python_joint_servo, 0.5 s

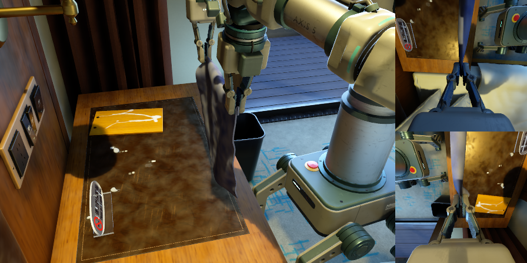R joints 97 45 -65 126 93 -101 -6, 437 -137 780, 1 12 -99, 100 -7 0, 3. L joints 109 41 -79 119 97 -91 -16, 462 103 783, -2 -15 -99, -100 8 0, 5. Torso joints 121. Base. Camera 690 577 1090, -25 -78 -58, -95 31 -1
right.servo_j([1.690, 0.781, -1.134, 2.205, 1.621, -1.763, -0.097])
right.gripper.move(0.003)
left.servo_j([1.902, 0.716, -1.383, 2.075, 1.700, -1.587, -0.286])
left.gripper.move(0.005)
torso.move(0.121)
base.move(0.000, 0.000, 0.000)

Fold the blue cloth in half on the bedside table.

right.servo_j([1.693, 0.779, -1.131, 2.217, 1.630, -1.765, -0.059])
right.gripper.move(0.002)
left.servo_j([1.905, 0.715, -1.380, 2.069, 1.707, -1.596, -0.309])
left.gripper.move(0.000)
